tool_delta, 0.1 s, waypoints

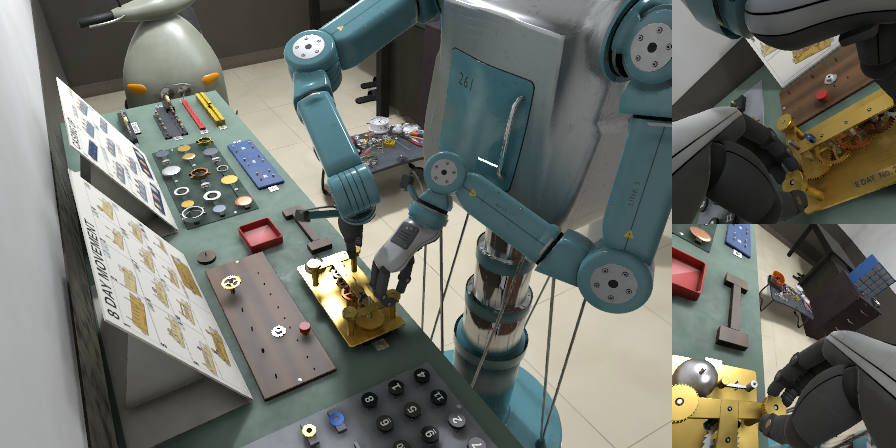R 7 634 796, 0 100 0, 12 0 99, 17, tips 16 30 124, 24 61 125, 7 62 125. L 73 634 668, 0 100 0, 73 0 68, 17, tips 15 -30 124, 23 -63 125, 6 -61 125. Base. Camera 717, -2 59 81, 100 4 0

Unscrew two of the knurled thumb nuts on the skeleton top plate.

R499500499500500501499t500499500i500501500m500501500 L501500499500500502499t500501500i500499500m500499500 B499500500
